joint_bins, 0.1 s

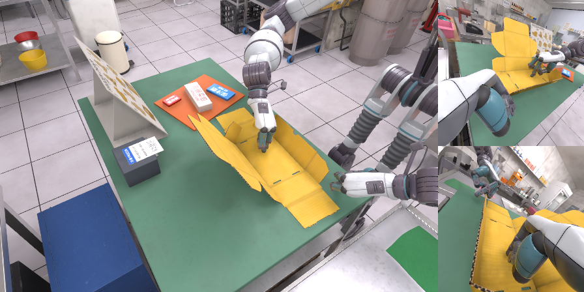R joints 38 46 -48 106 69 -42 -28, 601 -98 20, 16 19 -97, 44 86 24, 0, tips 29 53 100, 26 58 153, 8 54 93. L joints 52 66 -79 114 88 -18 28, 486 134 37, -26 -67 -69, -95 31 6, 0, tips 30 -54 100, 26 -60 154, 9 -54 93. Torso joints 553. Base. Camera 1068 398 731, -35 -60 -72, -86 52 -1

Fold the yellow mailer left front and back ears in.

128 128 128 128 128 128 128 1 128 128 128 128 128 128 128 128 128 129 124 129 125 126 126 130 0 128 128 128 128 128 128 128 128 128 128 128 128 128
